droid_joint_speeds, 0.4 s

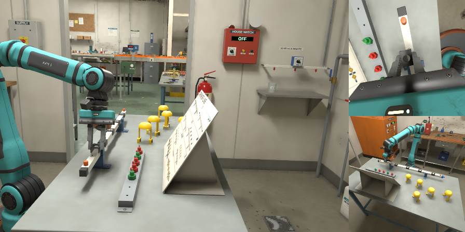R joints 11 -19 120 -16 73 -108, 462 -138 103, 6 -27 -96, -98 -19 0, 28. Camera 864 -1007 446, -16 96 -24, 98 17 4

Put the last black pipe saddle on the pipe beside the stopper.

[0.03, -0.01, 0.01, 0.00, -0.01, -0.03, 1.00]
